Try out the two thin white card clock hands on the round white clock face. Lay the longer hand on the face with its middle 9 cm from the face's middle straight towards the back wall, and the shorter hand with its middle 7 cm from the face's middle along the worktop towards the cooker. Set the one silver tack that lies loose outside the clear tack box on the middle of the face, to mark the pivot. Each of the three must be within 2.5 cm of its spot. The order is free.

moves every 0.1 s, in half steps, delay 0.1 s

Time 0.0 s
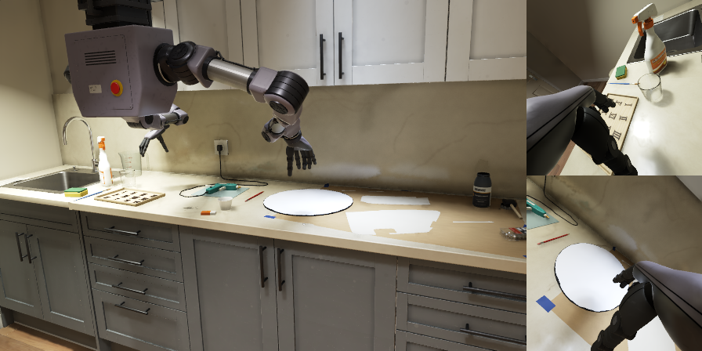C513 R523582631500600500544500590096t515488623i526605624m505606625r484606622l460602603e512508531 L356582768504600507594494533096t515512623i526395624m505394625r484394622l460398603e365532692

hold
Rm500498500
Rm500481499r501490501l500498501
Rm500456485r504458494l505476507
Rm500445462r505437467l511447495
Ri500499500m500460457r503450447l512440467
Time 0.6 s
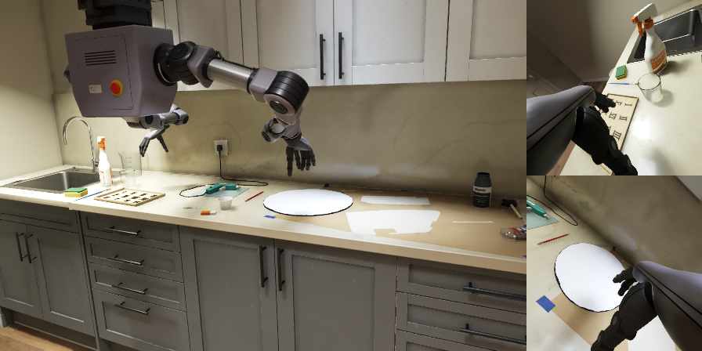C513 R523582631500600500544500590085t515488623i526605624m505571617r487576620l464586609e512508531 L356582768504600507594494533096t515512623i526395624m505394625r484394622l460398603e365532692

Rm500483470r501479458l507463454
Rr500497480l501491467
Ri500501500m500499494r500499493l499502485
Rm500500495r500500495l500501494
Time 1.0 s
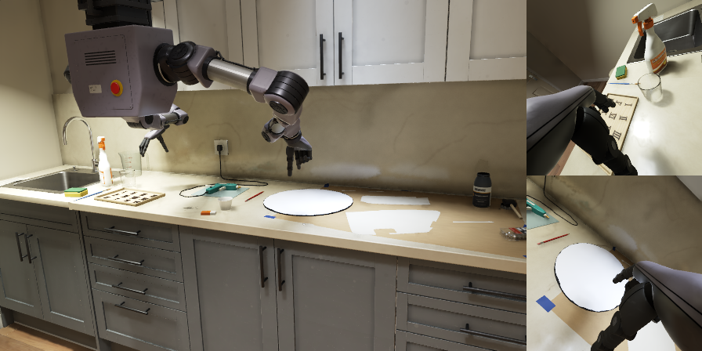C513 R523582631500600500544500590071t515488623i526604624m505543579r489540570l473537564e512508531 L356582768504600507594494533096t515512623i526395624m505394625r484394622l460398603e365532692

R500504500e500504500 L500504500
R500516500e500516500 L500516500e500516500
R500532500l500500499e500532500 L500532500e500532500
R500546500e480578490 L500546500e500542500
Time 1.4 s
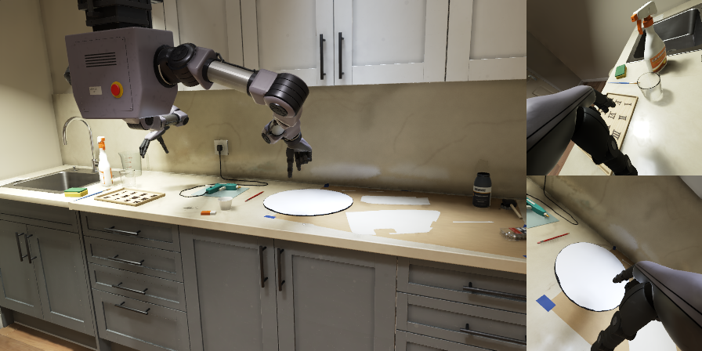C513 R523584631500600500544500590072t515488623i526605625m505543574r489540566l473538560e512509531 L356584768504600507594494533096t515512623i526395624m505394625r484394622l460398603e365533692

R499556502e453630483 L500554500e500544500
R497552503e465606491 L498550499e500544500
R497548501e486568498 L500548500e500544500
R503544499e498546499 L502546501e500544500
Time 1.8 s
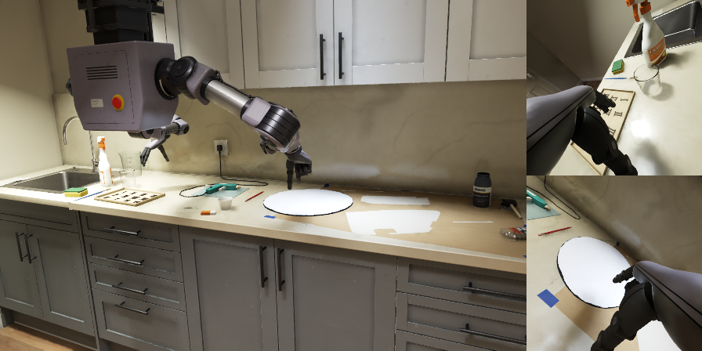C513 R522595632500600500544500590072t515488623i526605625m505543574r489540566l473538560e506530529 L356595768503600507594494533096t515512623i526395624m505394625r484394622l460398603e365543692

R500544500e502540501 L500542500e500544500
R500544500e502542501 L500542500e500544500
R500540500e502538501 L500542500e500542500
R500534500e518510503 L500536500e500542500
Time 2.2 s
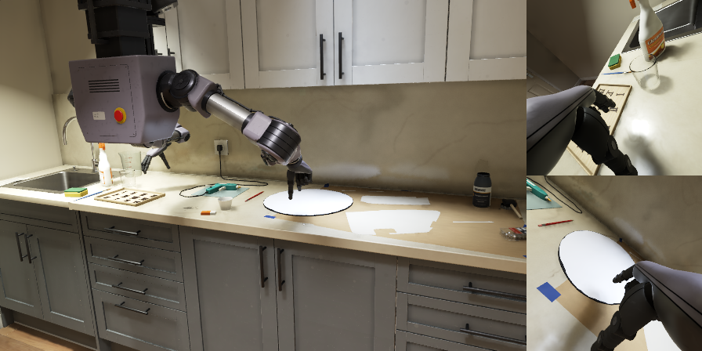C513 R523603631500600500544500590072t515488623i526605625m505543574r489540566l473538560e506539528 L356603768504600507594494533096t515512623i526395624m505394625r484394622l460398603e365552692

R500520500e549446517 L500520500e500534500
Re539446516
hold
hold
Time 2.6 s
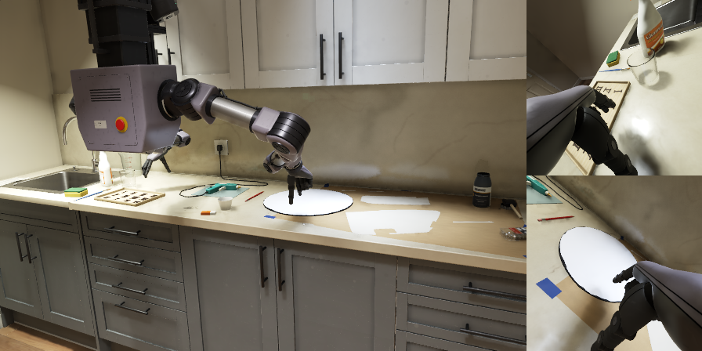C513 R523608631500600500544500590072t515488623i526605625m505543574r489540566l473538560e512535531 L356608768504600507594494533096t515512623i526395624m505394625r484394622l460398603e365559692

hold
hold
B502497502
B509490509
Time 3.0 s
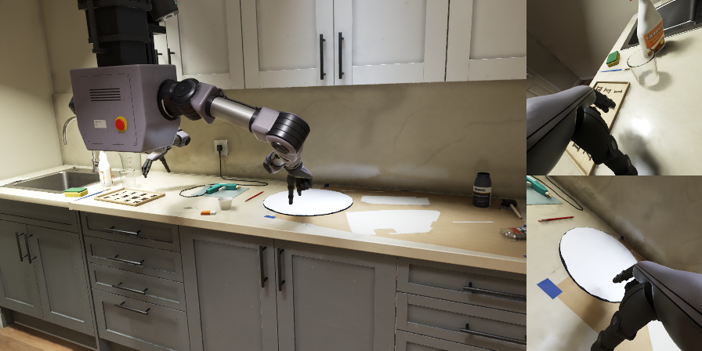C513 R523608631500600500544500590072t515488623i526605625m505543574r489540566l473538560e512534531 L356608768504600507594494533096t515512623i526395624m505394625r484394622l460398603e365559692

B518479518
B527469526
B535461533
B540456538
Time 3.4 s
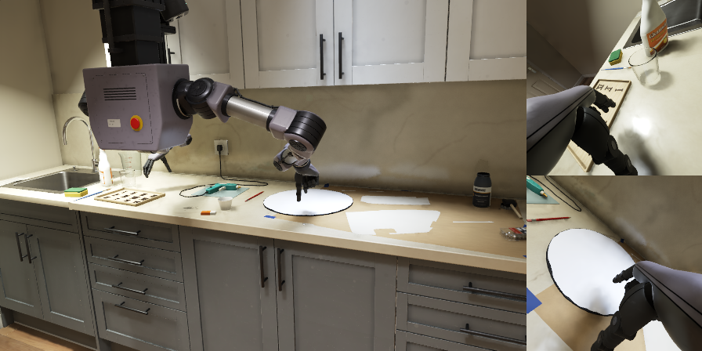C513 R532608642500600500539500592072t515488623i526605625m505543574r489540566l473538560e524535539 L358608769503600508592494538096t515512623i526395624m505394625r484394622l460398603e370559694

B542453540
B540455539
B536459535
B530467529
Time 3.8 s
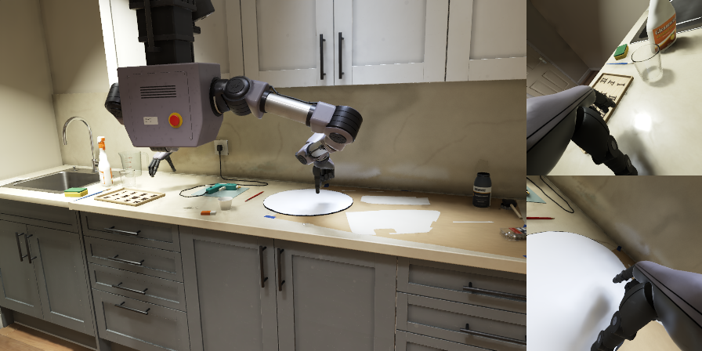C513 R551608667500600500528500596072t515488623i526605625m505543574r489540566l473538560e554534563 L363608772503600508587494548096t515512623i526395624m505394625r484394622l460398603e383559699

B522475522
B512487512
hold
hold
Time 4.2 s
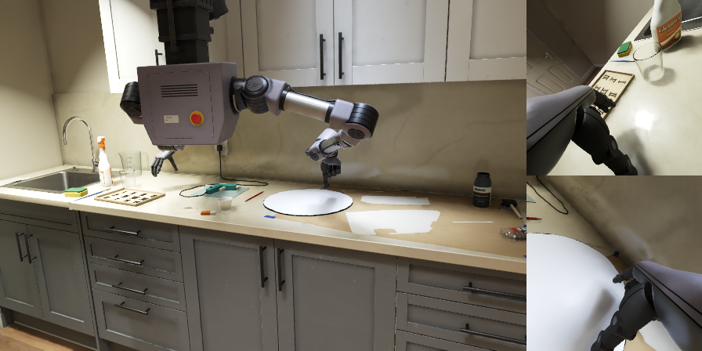C513 R558608679500600500522500597072t515488623i526605625m505543574r489540566l473538560e570534578 L365608774502600508584494553096t515512623i526395624m505394625r484394622l460398603e390559702

hold
hold
hold
hold
R502500501t500501500i500498500e490520493
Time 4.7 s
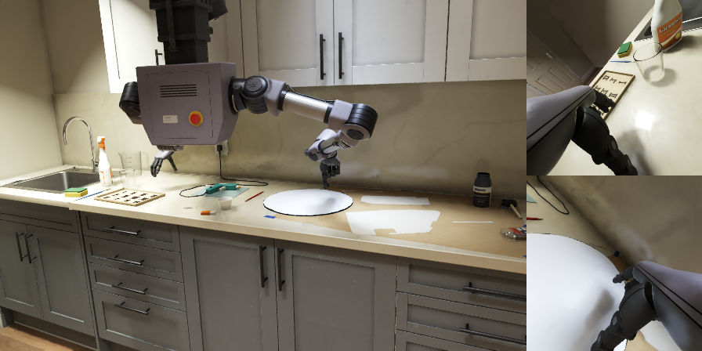C513 R557608678500600500522500597072t515488623i526605625m505543574r489540566l473538559e569534578 L364608774502600508585494553096t515512623i526395624m505394625r484394622l460398603e390559702

R503500503501500498500t500504501i500495501e479544485
R506500508501500496500t500508501i499493501e469566484
R510502514502502492500t500510501i499491501e454590486
R521504527507502483500t500511500i499490500
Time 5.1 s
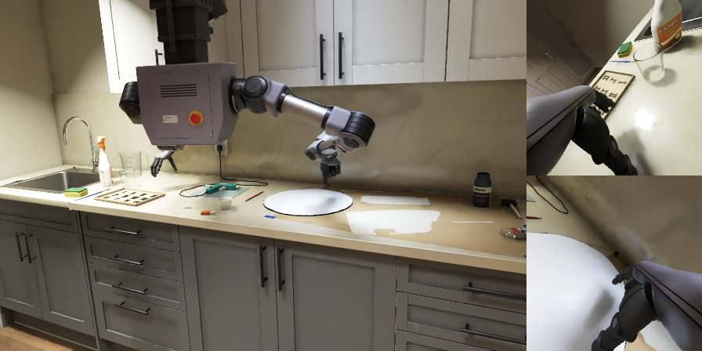C513 R558608679501600500522499597065t515492624i525600625m505543574r489540566l473538560e566542576 L364608774502600508585494553096t515512623i526395624m505394625r484394622l460398603e390559702

R527506540511504472500t500510497i499490496
R534508552514506462500t500510491i499490491
R540510561516506455500t500510487i499490487
R546510562520508450500t500510487i499491488
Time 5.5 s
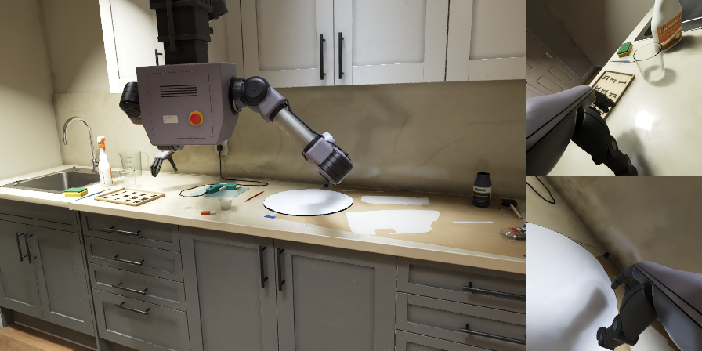C513 R565609687519598507524488596043t515507621i524585622m505543574r489540566l473538559e546572579 L364608774502600508585494553096t515512623i526395624m505394625r484394622l460398603e390559702

R549512565521510452500t500510492i499491493
R553514573515510473500t500510497i499491497
R563514580505508497500t500510499i499490499
R570516578497508522500t500511500i499489500
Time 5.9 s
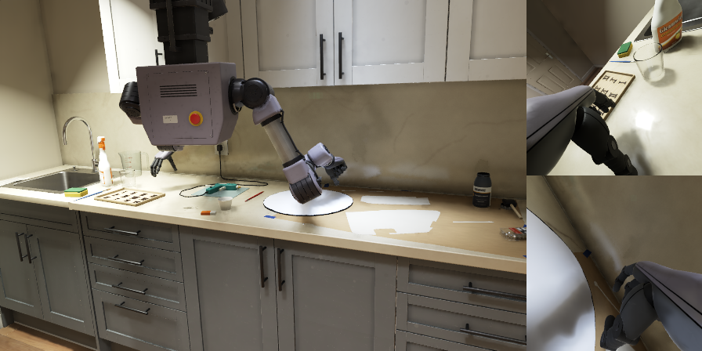C513 R575612702545588516524470592024t515520609i523573610m505543574r489540566l473538559e528589594 L364608774502600508585494553096t515512623i526395624m505394625r484394622l460398603e390559702

R564520570491510541500t500500499i500499499
R559528560488510546500t501506498i500494497m500500498r500500498l500500498
R550532553486506544500t500495500i500497500m500500501r500501500l500499500
R539534542489504536500t500499500m500500501r500500501l500500501
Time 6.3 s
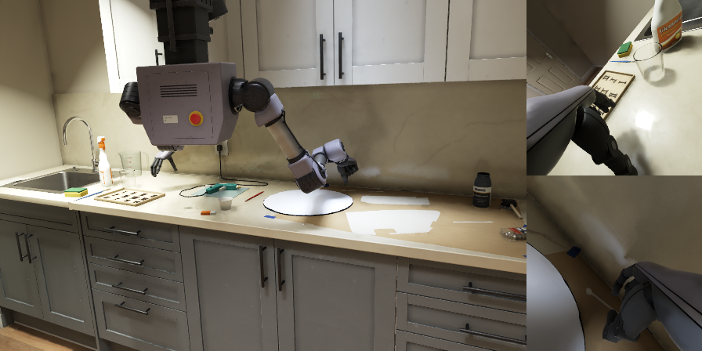C513 R588617717524597509536483592013t516527608i523565608m505544574r489540566l473538559e535585617 L364608774502600508585494553096t515512623i526395624m505394625r484394622l460398603e390559702

R530532530492504527500t500501501m500500501r500500501l500500501
R519528519495504517500
R509518511498502508500t500504500
R505510506499502504500t500505498i499495498m500500499r500500499l500500499
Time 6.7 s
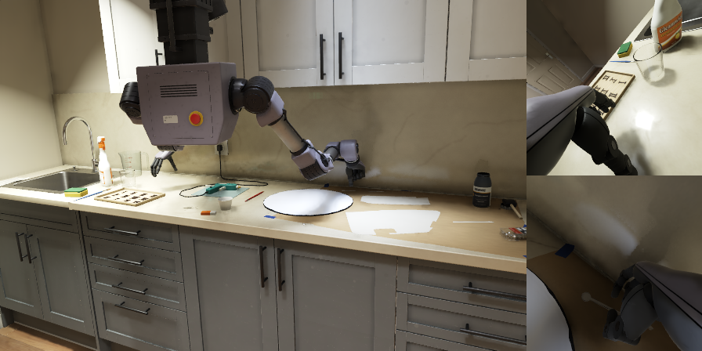C513 R594624724502600502540497591010t516528608i522562609m505543575r489540566l473538560e539578632 L364608774502600508585494553096t515512623i526395624m505394625r484394622l460398603e390559702

Rt501511495i499489494m500500497r500500497l500500497
Rt500499500i500501500m500500499r500499500l500500501
Rt499497502m500500501r500500501l500500501
hold
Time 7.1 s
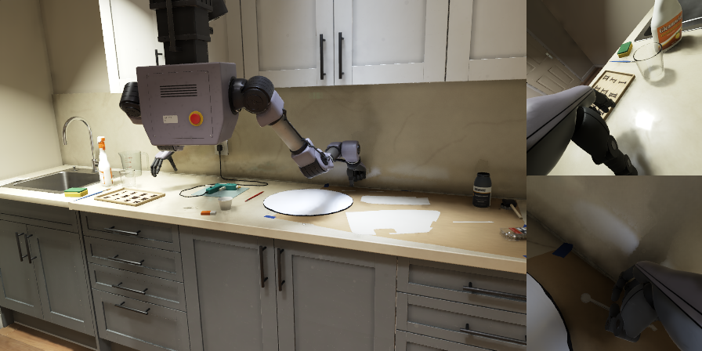C513 R594625724500600501541498591000t516536605i522555606m505544573r489540565l473537558e539577634 L364608774502600508585494553096t515512623i526395624m505394625r484394622l460398603e390559702

R504510501501502498500t500499501
R505518504501504498500i500501501
R503522503500504500500
R501522503500504500500
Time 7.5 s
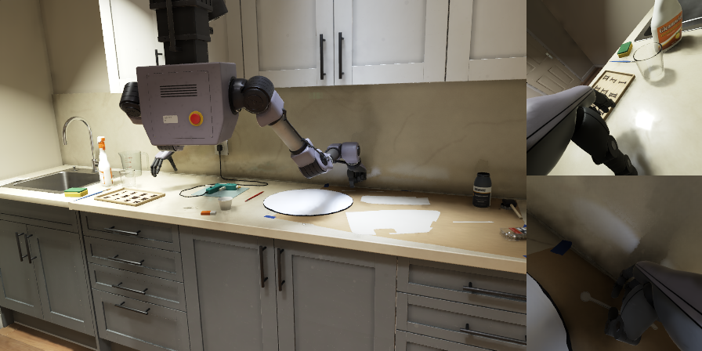C513 R595627725501600502542498590007t516531608i522561609m505544574r489540566l473538559e538577635 L364608774502600508585494553096t515512623i526395624m505394625r484394622l460398603e390559702

R502518501
R500510500
R500506500
R500506500
